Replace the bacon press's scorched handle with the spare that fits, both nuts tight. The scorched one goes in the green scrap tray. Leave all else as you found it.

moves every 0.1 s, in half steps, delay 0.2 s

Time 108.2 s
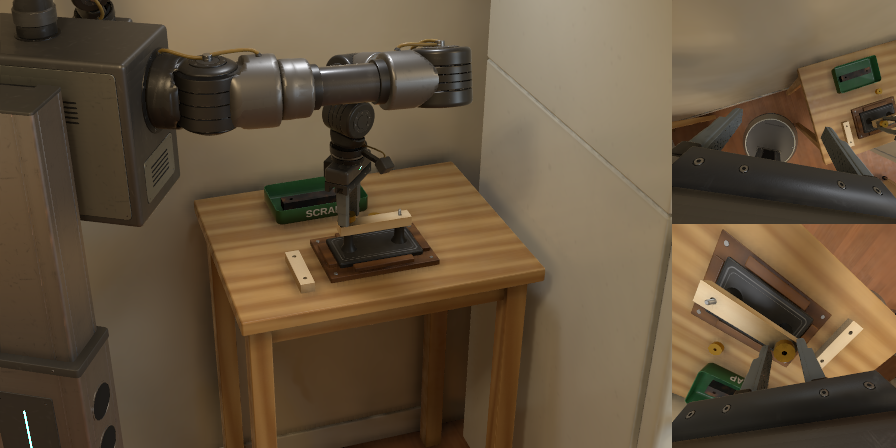C530 R500755701500600500479500402036e538663660 L393687711507594534598500480110e348572685

R500500500500390500500
R500498500500388500500e502494499
R500500500500388500500
R498500501501386502500
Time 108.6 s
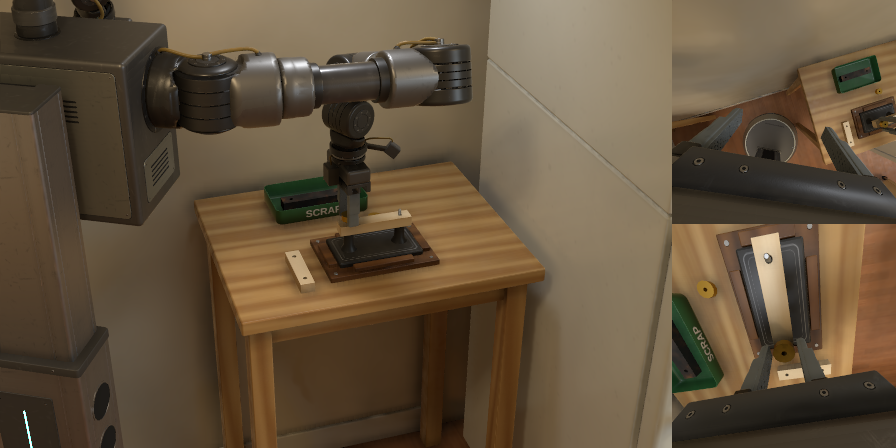C530 R500755701500600499554500416036e538663660 L393687711507594534598500480110e348572685

R499500498500390500500
R500498500500390500500e500492503
R500498500500388500500
R500500500500388500500
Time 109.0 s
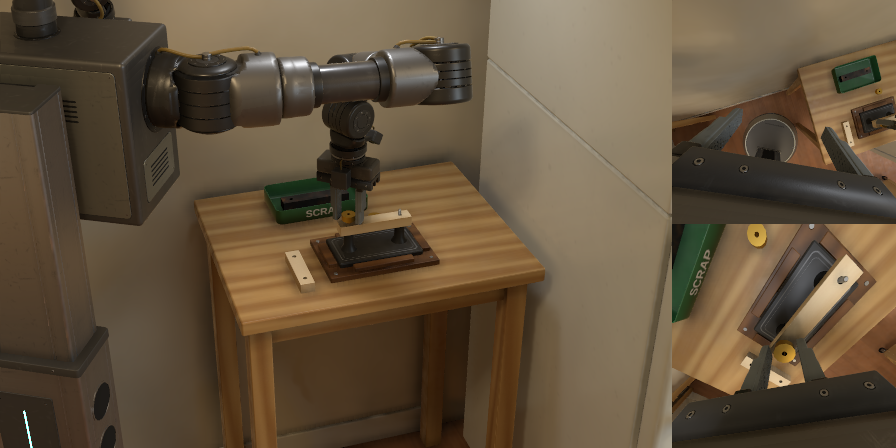C530 R500755701500600500598500480036e538662661 L393687711507594534598500480110e348572685

R499500498500390500500
R500500500500390500500e502492499
R500500500500388500500
R500500500500386500500
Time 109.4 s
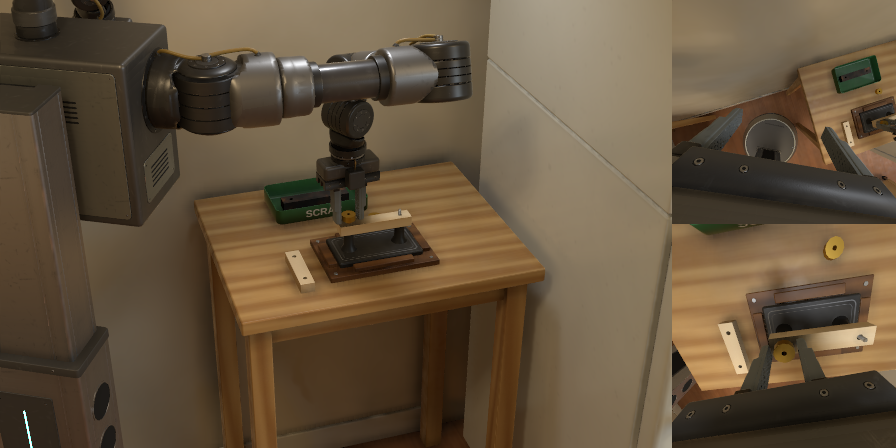C530 R500755701500600500577500564036e538662661 L393687711507594534598500480110e348572685

R500500500500388500500
R500498500500388500500
R500498500500390500500e498494504
R499500498500406500500
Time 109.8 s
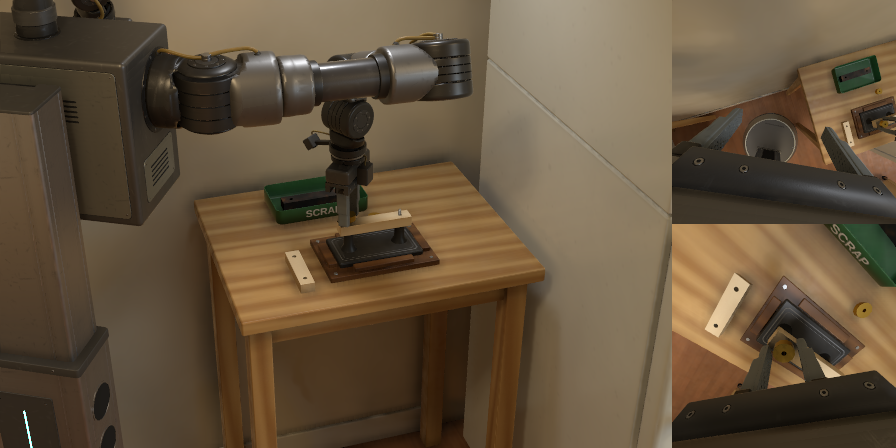C530 R500754701500600500518500598036e538661661 L393687712507594534598500480110e348572685

R498500501500430500485
R500500500500486500500
R500500500500538500500
R500500500500580500500
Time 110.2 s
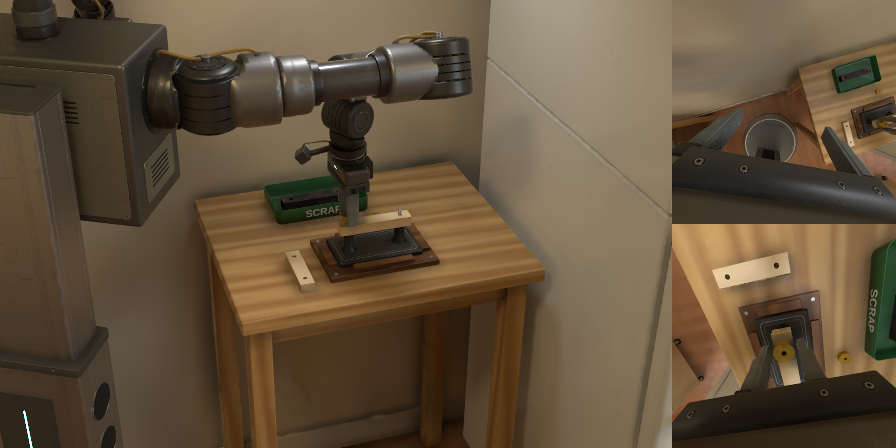C530 R500754701500600500460500592033e538661661 L393687711507594534598500480110e348572685

R500500500500602500500
R500500500500610500493e500498503
R500500500500612500504
R500500500500612500500
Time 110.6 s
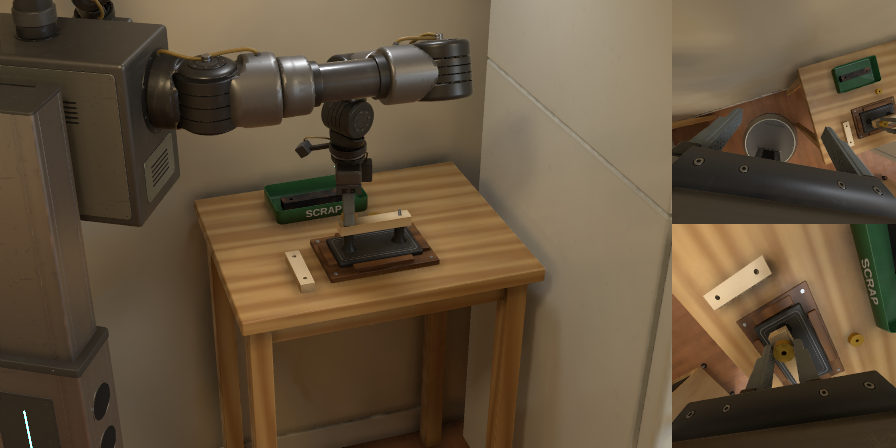C530 R500754701500600500517500599027e538661661 L393687711507594534598500480110e348572685

R500500500500612500500
R500500500500612500500
R500500500500612500500e500500500
R500500500500614500500
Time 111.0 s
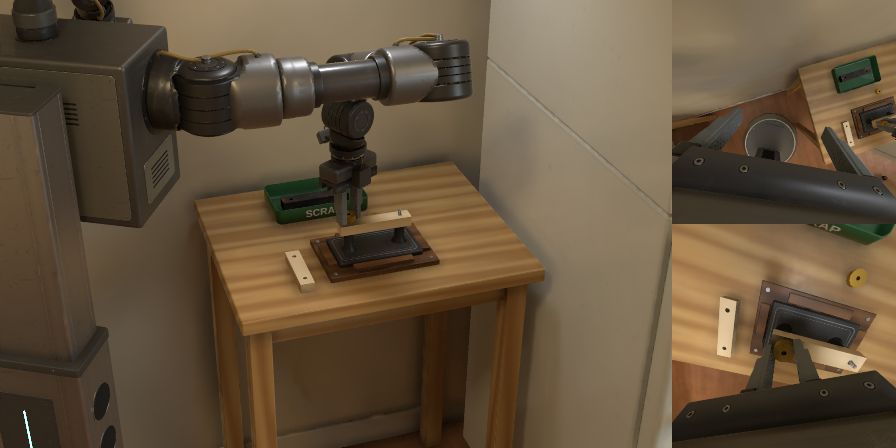C530 R500755701500600500582500557027e538662661 L393687711507594534598500480110e347572685

R500500500500612500500
R500500500500612500500
R500500500500612500500e500498500
R500500500500612500500
